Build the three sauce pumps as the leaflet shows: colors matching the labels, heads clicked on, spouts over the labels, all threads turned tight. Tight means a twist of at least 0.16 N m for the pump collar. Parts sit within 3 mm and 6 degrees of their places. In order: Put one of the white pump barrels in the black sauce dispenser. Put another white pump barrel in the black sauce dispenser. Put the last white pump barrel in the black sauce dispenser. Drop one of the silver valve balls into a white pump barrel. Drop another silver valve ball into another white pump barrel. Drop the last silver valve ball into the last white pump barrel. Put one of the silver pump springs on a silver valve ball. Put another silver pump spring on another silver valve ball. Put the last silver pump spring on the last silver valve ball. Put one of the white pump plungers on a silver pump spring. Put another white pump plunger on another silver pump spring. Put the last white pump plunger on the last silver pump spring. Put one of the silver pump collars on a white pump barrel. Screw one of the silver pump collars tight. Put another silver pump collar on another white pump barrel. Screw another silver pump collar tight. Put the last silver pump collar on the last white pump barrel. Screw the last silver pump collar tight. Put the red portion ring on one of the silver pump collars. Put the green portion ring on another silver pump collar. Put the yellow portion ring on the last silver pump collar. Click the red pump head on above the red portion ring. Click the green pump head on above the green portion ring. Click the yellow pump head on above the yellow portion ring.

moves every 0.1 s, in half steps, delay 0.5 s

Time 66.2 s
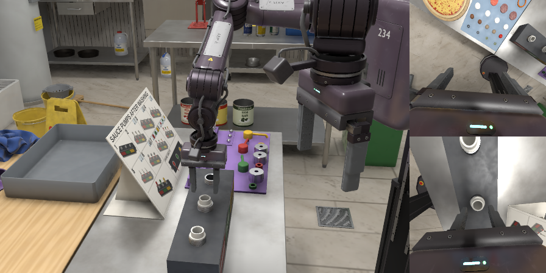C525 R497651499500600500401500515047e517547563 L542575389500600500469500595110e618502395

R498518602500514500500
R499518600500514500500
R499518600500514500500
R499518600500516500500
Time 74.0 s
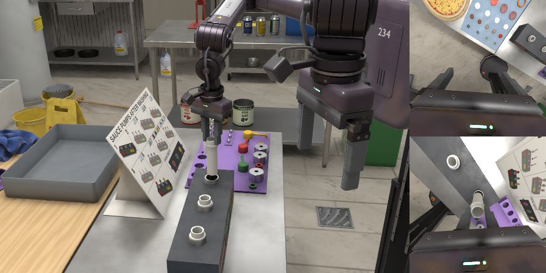C525 R502636531500600500422500562030e529543595 L542575390500600500469500595110e618502395

hold
R502506501
R501514503
R501518503
R502522501
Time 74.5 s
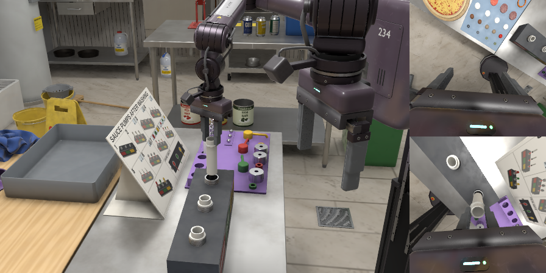C525 R502636531500600500422500562030e529543596 L542575390500600500469500595110e618502395

R503534502
R503546502
R502560501
R502568501
R502568501
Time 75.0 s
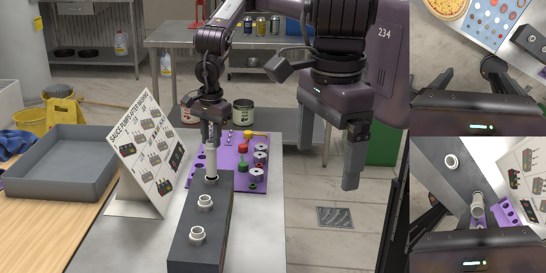C525 R501640531500600500422500562030e528545595 L542575390500600500469500595110e618502395

R502562501
R502544501e490516482
R503524502499498502514
R503510502
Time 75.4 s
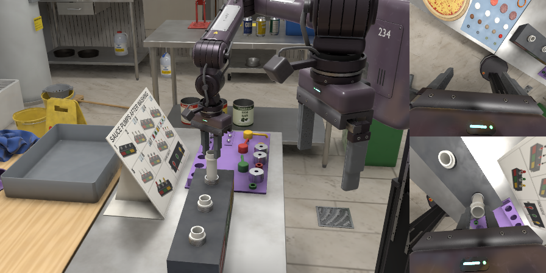C525 R501651532500600500422500562030e526551593 L542575390500600500469500595110e618502395

R503504502500500500500
hold
hold
hold
